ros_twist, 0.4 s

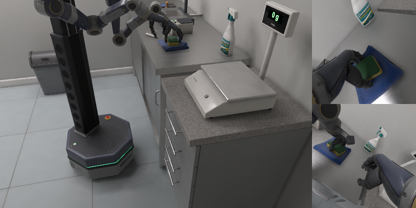R 416 215 1064, 10 13 -99, 61 77 17, 36, tips 15 21 124, 21 72 125, 4 72 125, -12 73 121, -28 75 109. L 386 433 941, 0 0 -100, -81 -59 0, 77, tips 15 -1 124, 21 -93 126, 4 -93 126, -12 -93 121, -28 -93 108. Camera 1133 -931 1558, -44 68 -59, 84 54 -1

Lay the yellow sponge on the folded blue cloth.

right_twist: {linear: {x: 0.000, y: 0.000, z: 0.000}, angular: {x: 0.00, y: 0.00, z: 0.00}}
right_gripper: {position: 0.036}
right_thumb: {thumb_x: 0.000, thumb_y: 0.000, thumb_z: 0.000}
right_index: {index_x: 0.000, index_y: 0.000, index_z: 0.000}
right_middle: {middle_x: 0.000, middle_y: 0.000, middle_z: 0.000}
right_ring: {ring_x: 0.000, ring_y: 0.000, ring_z: 0.000}
right_little: {little_x: 0.000, little_y: 0.000, little_z: 0.000}
left_twist: {linear: {x: -0.008, y: 0.010, z: 0.129}, angular: {x: 0.00, y: 0.00, z: 0.00}}
left_gripper: {position: 0.077}
left_thumb: {thumb_x: 0.000, thumb_y: 0.000, thumb_z: 0.000}
left_index: {index_x: 0.000, index_y: 0.000, index_z: 0.000}
left_middle: {middle_x: 0.000, middle_y: 0.000, middle_z: 0.000}
left_ring: {ring_x: 0.000, ring_y: 0.000, ring_z: 0.000}
left_little: {little_x: 0.001, little_y: -0.003, little_z: -0.001}
